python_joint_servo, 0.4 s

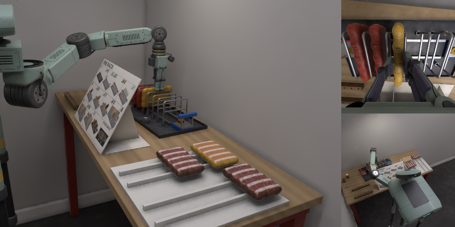R joints -52 111 87 73 71 99 -30, 800 134 131, 0 0 -100, 11 -99 0, 25. Torso joints 613. Base. Camera 218 -1184 505, 42 84 -34, 90 -43 5
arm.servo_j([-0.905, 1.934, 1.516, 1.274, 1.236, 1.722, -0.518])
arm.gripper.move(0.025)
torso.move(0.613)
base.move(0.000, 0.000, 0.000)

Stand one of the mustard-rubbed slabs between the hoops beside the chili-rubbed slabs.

arm.servo_j([-0.909, 1.933, 1.516, 1.278, 1.237, 1.721, -0.519])
arm.gripper.move(0.017)
